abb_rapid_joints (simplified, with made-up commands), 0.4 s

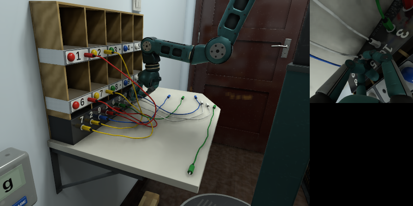R joints -19 9 87 0 -105 -2, 472 134 46, 50 19 -85, 79 30 53, 20, tips 0 30 106, 11 7 150, -11 6 150. Torso joints 759. Base. Camera -150 751 353, 60 -72 -35, -76 -65 4
MoveAbsJ [-18.5,9.4,87.4,-0.3,-104.8,-2.0], v10, fine, tool0;
g_MoveTo 20.1;
Set_thumb [0.0,29.7,106.1];
Set_index [11.4,6.6,149.7];
Set_middle [-10.5,6.1,149.9];
Set_torso [758.8];
Set_base [0.0,0.0,0.0];

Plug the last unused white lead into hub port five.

MoveAbsJ [-18.1,11.3,84.6,-0.3,-103.5,-2.4], v30, fine, tool0;
g_MoveTo 18.1;
Set_thumb [0.0,29.8,106.0];
Set_index [-9.1,-5.1,135.8];
Set_middle [10.2,-5.8,135.5];
Set_base [0.2,0.0,0.0];
